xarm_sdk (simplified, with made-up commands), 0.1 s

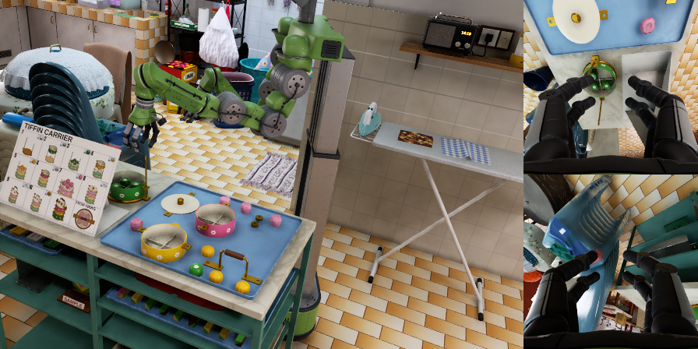R 516 -266 954, 52 -9 -85, -39 86 -33, 35, tips 18 -26 147, 18 25 146, -18 25 146, -18 -26 146. L 583 370 1078, 12 -7 -99, 50 86 0, 48, tips 19 32 146, 18 -32 147, -18 -32 146, -18 32 146. Base. Camera 255 1835 1761, -6 -89 -46, -99 1 11
right.set_servo_cartesian([516.5, -266.3, 953.8, -159.1, 24.2, -146.8])
right.set_gripper_position(237)
right.move_thumb(18.4, -25.7, 146.8)
right.move_index(18.4, 25.4, 146.4)
right.move_middle(-18.4, 25.4, 146.4)
right.move_ring(-18.4, -25.5, 146.4)
left.set_servo_cartesian([582.6, 370.4, 1077.9, 179.9, 7.6, 149.8])
left.set_gripper_position(322)
left.move_thumb(18.6, 32.0, 146.3)
left.move_index(18.4, -31.8, 146.6)
left.move_middle(-18.4, -31.8, 146.4)
left.move_ring(-18.4, 31.7, 146.4)
base.move(0.0, 0.0, 0.0)

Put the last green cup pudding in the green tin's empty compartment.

right.set_servo_cartesian([516.2, -266.1, 953.4, -159.1, 24.1, -146.8])
right.set_gripper_position(240)
right.move_thumb(18.4, -25.9, 146.8)
right.move_index(18.4, 25.8, 146.4)
right.move_middle(-18.4, 25.8, 146.4)
right.move_ring(-18.4, -25.9, 146.5)
left.set_servo_cartesian([549.6, 423.0, 1067.9, 180.0, 6.9, 162.6])
left.move_thumb(18.6, 32.1, 146.3)
left.move_index(18.4, -32.0, 146.7)
left.move_ring(-18.4, 31.9, 146.4)
